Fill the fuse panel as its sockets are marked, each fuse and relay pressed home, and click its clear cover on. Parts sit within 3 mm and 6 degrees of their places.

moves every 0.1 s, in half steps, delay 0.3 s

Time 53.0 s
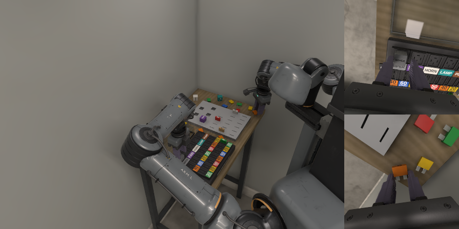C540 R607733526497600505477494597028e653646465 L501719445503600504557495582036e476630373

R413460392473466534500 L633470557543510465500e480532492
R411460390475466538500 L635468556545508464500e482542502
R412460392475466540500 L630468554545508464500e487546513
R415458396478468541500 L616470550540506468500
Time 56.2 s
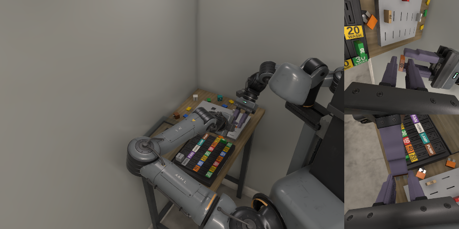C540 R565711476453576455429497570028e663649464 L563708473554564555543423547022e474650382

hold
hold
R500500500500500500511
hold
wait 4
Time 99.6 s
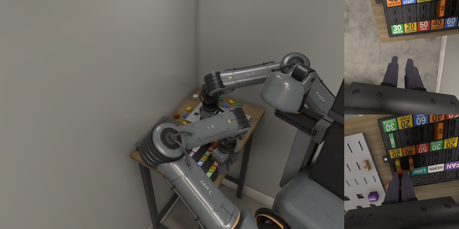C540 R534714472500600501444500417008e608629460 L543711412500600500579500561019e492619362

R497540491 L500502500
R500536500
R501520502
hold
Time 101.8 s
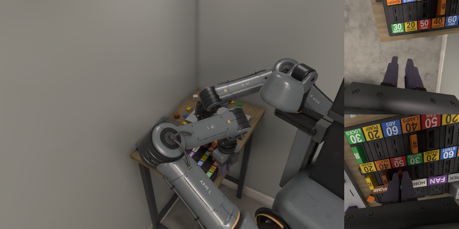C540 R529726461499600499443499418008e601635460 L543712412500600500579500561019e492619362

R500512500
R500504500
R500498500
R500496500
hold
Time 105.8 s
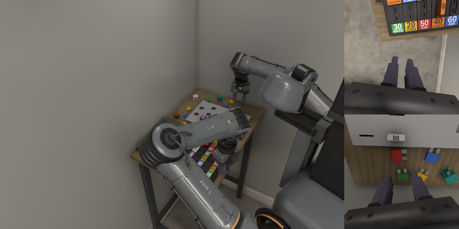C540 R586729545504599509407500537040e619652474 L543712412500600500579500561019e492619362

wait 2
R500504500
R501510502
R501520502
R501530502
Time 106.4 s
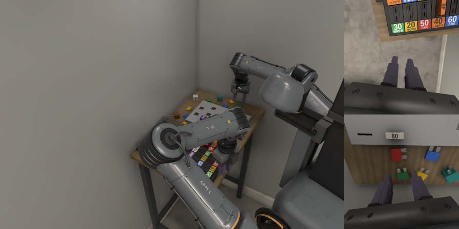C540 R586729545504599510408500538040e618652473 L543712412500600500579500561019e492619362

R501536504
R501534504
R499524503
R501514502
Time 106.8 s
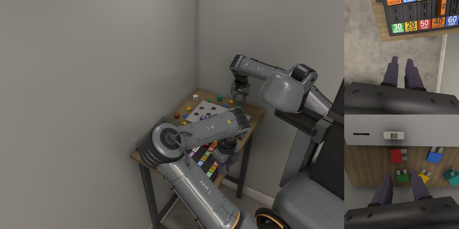C540 R586733546504599510408500538040e618655474 L543712412500600500579500561019e492619362

hold
hold
hold
R500500500500500500484
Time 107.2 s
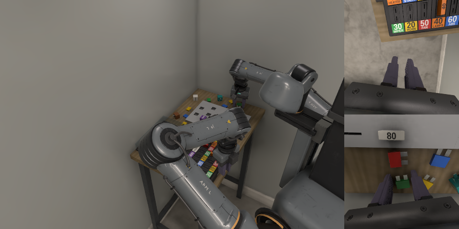C540 R586738546504599510408500538040e618658474 L543712412500600500579500561019e492619362

hold
hold
hold
hold
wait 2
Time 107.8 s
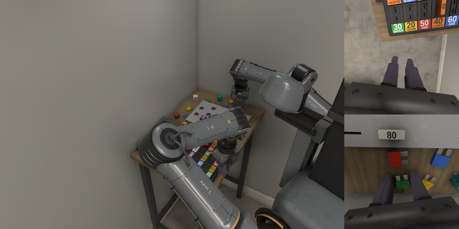C540 R586739546504599510408500538030e618658474 L543712412500600500579500561019e492619362

hold
R500490500 L499500511503500497503
R497480499500498500500 L496498527506500494500
R491466492498490501500 L493494561512500485500
R485458482495476504500 L490490596519500475500
R471464463489450510500 L485488621527500466500
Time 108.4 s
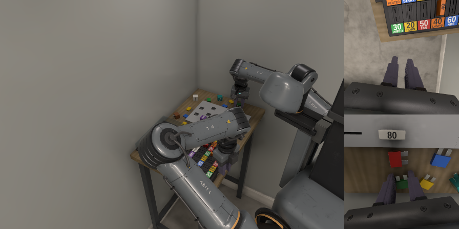C540 R586738546504599510408500538028e618658474 L543712412501600500579499561019e491619362

R458472444484424516500 L483484634530500463500e465552501
R448476431484408522500 L483484638532500462500e473552509
R443474424487402530500 L481482639532500462500
R441474423492400534500 L481480639532500462500
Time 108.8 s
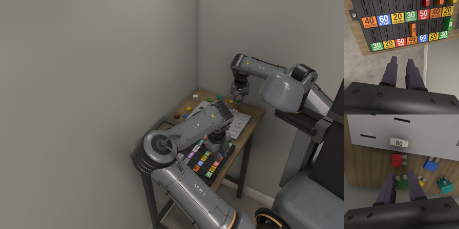C540 R582730542499600506402498518028e621652474 L541710432519597514577476559022e485627362

R441474423498400539500 L484480636532500462500
R441474423501402542500 L485482619527498466500
R441474425507404546500 L487486595523498473500
R441474425513408551500 L492490559516500484500
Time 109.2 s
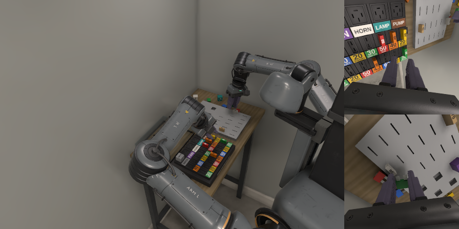C540 R572725528482598492412481457028e631645474 L538706459542585532567447552022e481639366

R441472423516410556500 L498496526
R441472423520412561500 L501498508503500497500
R444472426523420562500
R452476438522436554500
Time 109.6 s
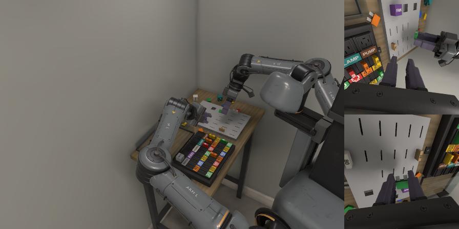C540 R557719509461588473483465408028e640644475 L534703483560566546552425540022e483651373

R463482453518452542500
R479488473511472528500e508502499
R492496490504488513500e504498499
hold
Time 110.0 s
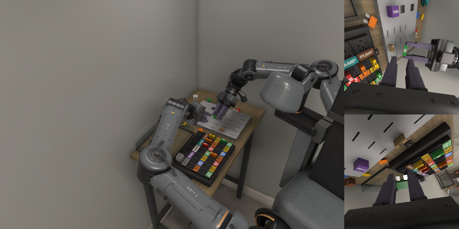C540 R545713493446574459550489414028e646647475 L534703484561564547551423539022e483652374

hold
hold
L505504503
L512510504
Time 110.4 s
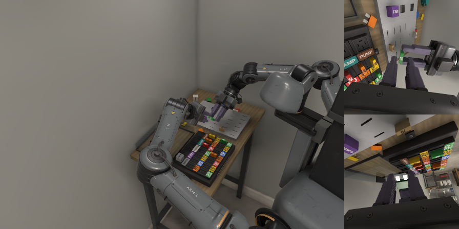C540 R542711490443569455562501422028e648647475 L535702484561564547551423539022e483652374

L518518511
L522524516
L520520515
L514514510
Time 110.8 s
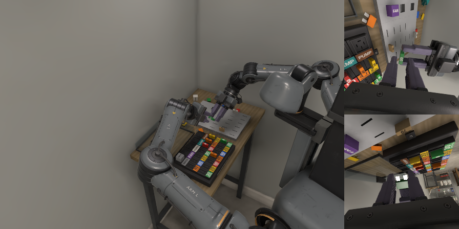C540 R542711490443569455562501422028e648647475 L536704485561564547551423539022e483652375

hold
L501502502
L498500501500500500478
hold
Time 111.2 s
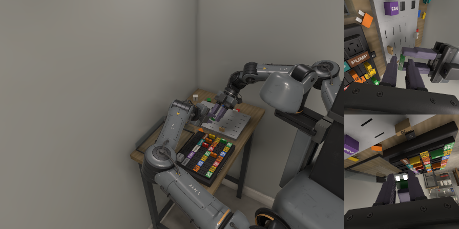C540 R542711490443569455562501422028e648647475 L540708488561564547551423539022e486655378

L500500500
hold
hold
hold
hold
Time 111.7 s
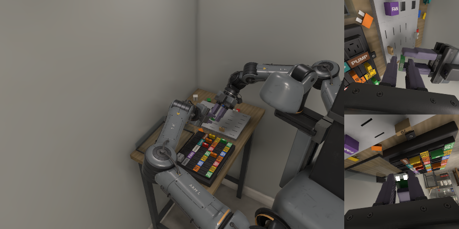C540 R542711490443569455562501422028e648647475 L540708488561564547551423539016e486655378

hold
R500500500500500500511
hold
hold
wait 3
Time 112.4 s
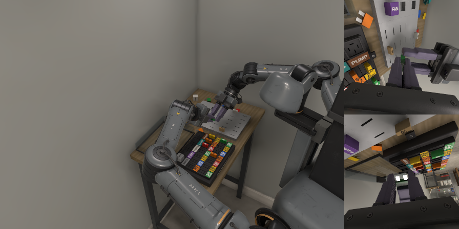C540 R542711490443569456562501421028e648647475 L540708488561564547551423539008e486655378

R503496501 L497496497
R508490506 L491490492
R518486517503500497500 L482486483495498504500
R532486534508498493500 L475486468488496508500
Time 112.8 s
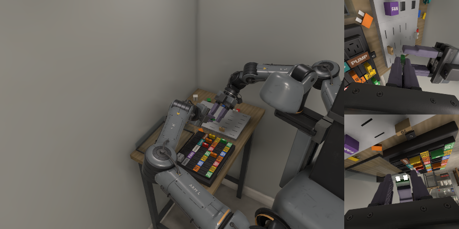C540 R542711490443569456562501421039e648647475 L540708488561564547551423539008e486655378

R547500554521492487505 L473496452477492518500
R563526576537488477500e470466491 L471516432460488532500e527424498
R575546593547482470500e454478494 L471530419447482543500
R585556603551478462500e442490496 L470534411443476551500
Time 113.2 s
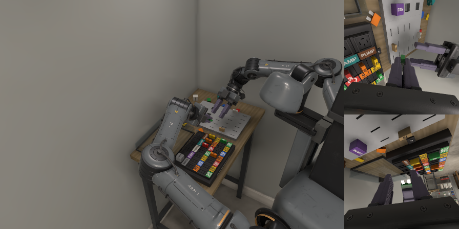C540 R548709495446573458563502422039e648645475 L535705482556570544553428545008e484651375

R588558608553476457500e436502498 L471532413448476553500
R590556607550474454500e439514499 L474530420455480549500
R580546596542476456500e448520501 L480532441468484536500
R560536573531482467500e460518501 L490534470481490519500
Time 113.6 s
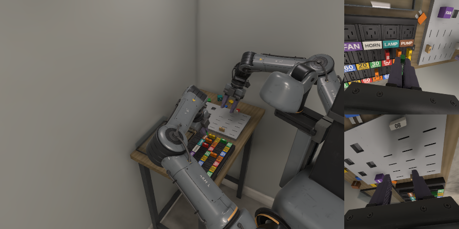C540 R565718516471594482575511435044e640639473 L529711465524595519561470573008e493635377

R539524546520488477500 L496532489492496509500
R518512522511494488500 L499522496
R504504507 L502512499
hold
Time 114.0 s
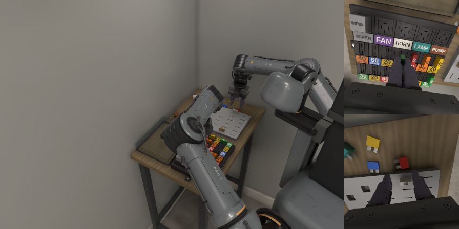C540 R580727534499600506586504450044e629643473 L525719454501600500557499582008e506630383

hold
L500500500
hold
hold
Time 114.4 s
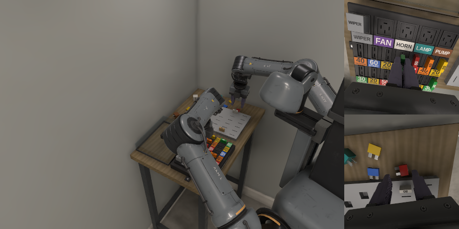C540 R581728536502600509587503451044e627643473 L525721454500600500557500582008e506631384

R500504500 L500502500
R500510500 L500504500
R500522500 L500504500
R501532502e501526508 L500506500
R501534504e501528508 L500510500
R501532504e498526507 L500514500
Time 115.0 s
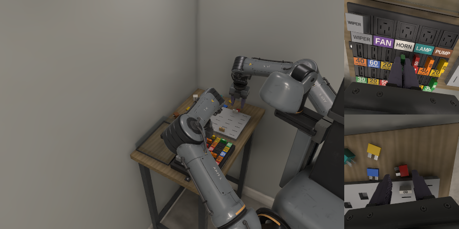C540 R581729536502600509587503451044e627644473 L525721454500600500557500582008e506631384

R499524503e497514503 L500514500
R500514500e496504501 L500510500
R500506500e498502501 L500508500
Re501506502
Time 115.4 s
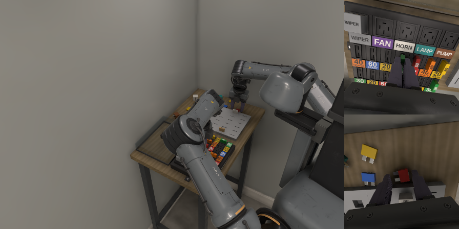C540 R582735536502600509587503451044e627649475 L525723454500600500557500582008e505633384

hold
R500500500500500500484
hold
hold
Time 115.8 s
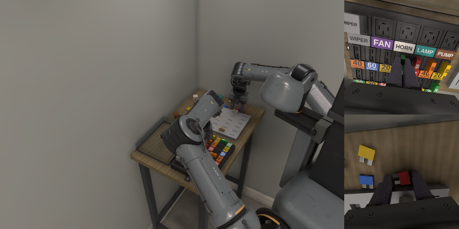C540 R581738537502600509587503451044e627650475 L525724454500600500557500582008e505633384

hold
hold
hold
hold
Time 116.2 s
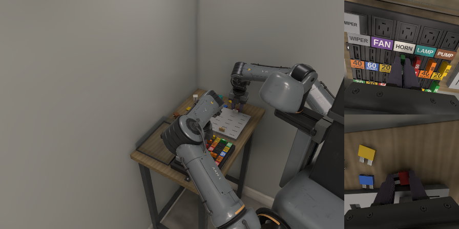C540 R581738537502600509587503451033e627651475 L525724454500600500557500582008e505633384

hold
R500482500 L500510500
R500464500 L500516500
R497448497 L502522499
R490442489 L502528499
R469456470 L502524499
R449476454499500498500
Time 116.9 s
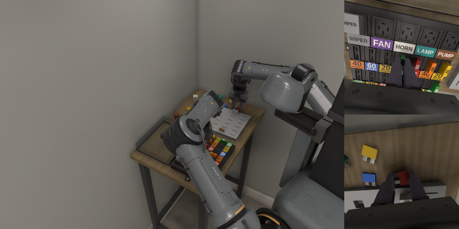C540 R581734537502600509587503451033e627649475 L525725454500600500557500582008e505633385

R439490444 L502518499
R440496446499500498500 L502512499
R460516463 L502504499
R479534480497500499500e485512499 L502498499
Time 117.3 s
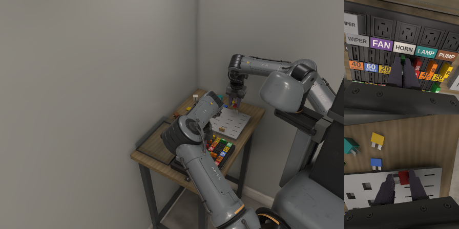C540 R574725531502600509587503451033e625643473 L525725454500600500557500582008e505634385

R493542492e492512501
R499540498e499516504
R503524501
R500508500
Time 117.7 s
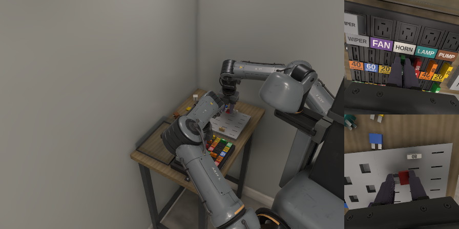C540 R565728523503600509587501451033e620644472 L525725454500600500557500582008e505634385

R500502500
hold
hold
hold
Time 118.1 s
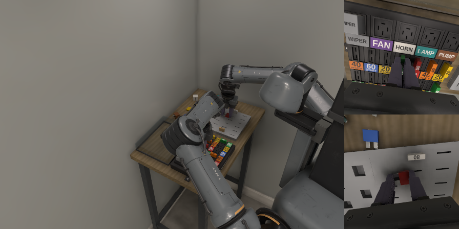C540 R565734522503600508587501451033e619647472 L525725454500600500557500582008e505634385

L500500500
hold
hold
hold
R500500500500500500511 L500500500500500500511
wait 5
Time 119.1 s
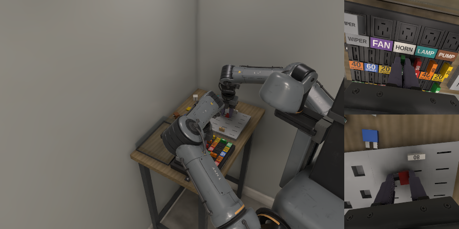C540 R565734522503600508587501451034e619647472 L525725454500600500557500582008e505634385

L500496500
R500496500500496500500 L500486500
R498492501499482498500 L503472501501500497500
R496490501497458497500 L507458502507500496500
R494492500495432497500 L515452508518498490503
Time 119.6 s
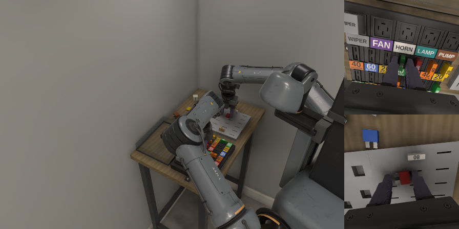C540 R565734522503600508587501451044e619647472 L525725454500600500557500582019e505634385

R494496502492408496500 L530448515537496477500
R496500501491396497500 L544446519553496468500
R494500500491394499500e488498496 L549440522559494463500
R497500503493396498500e489506497 L555440526561494461500
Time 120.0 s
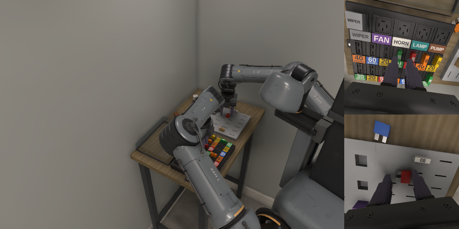C540 R564732523503600507598499481044e618645471 L527717455504600507556492582019e501630380

R497502503496402499500e490514501 L558452534557494462500
R496504501496416501500e493518504 L552472537547496470500
R499508503496446501500 L542498537529498480500
R499508503498472501481 L528512533513498489500
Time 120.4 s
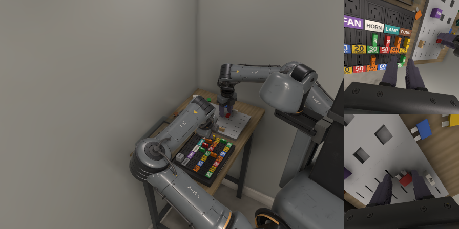C540 R563732523501600502582498557044e615644470 L538704460528584547545445571022e480636363

R498508501 L513512519505500496500
L504506507
hold
R500500500500500500500
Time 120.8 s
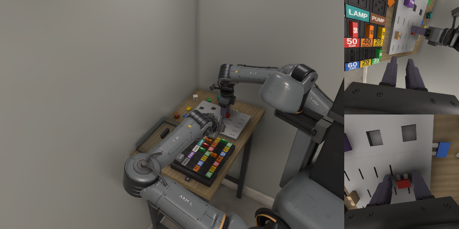C540 R562733523500600500550500587044e614647471 L547702468538565566532424556022e475647362

R501500502
hold
hold
R500500500500500500496
